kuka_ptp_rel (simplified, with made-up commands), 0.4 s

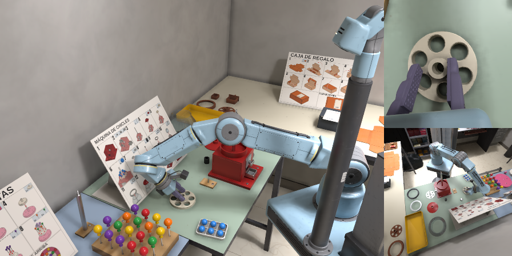R joints -55 71 17 54 -57 120 -37, 332 489 27, -25 -60 -76, -92 39 -1, 37. Torso joints 510. Base. Camera -616 843 918, 80 -33 -50, -38 -92 0

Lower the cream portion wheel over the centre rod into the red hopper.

PTP_REL {A1 0.02, A2 0.05, A3 0.01, A4 -0.01, A5 0.04, A6 -0.05, A7 0.02}
GRIP(0.0)
